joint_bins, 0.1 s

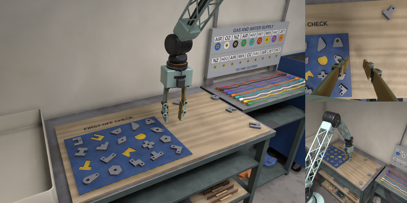R joints 81 42 102 1 35 22, 158 -771 939, 2 -1 -100, -97 24 -2, 60. Torso joints 154. Base. Camera 714 -21 1485, -45 -77 -45, -86 51 0

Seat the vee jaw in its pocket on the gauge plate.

135 127 130 128 126 116 87 128 128 128 128
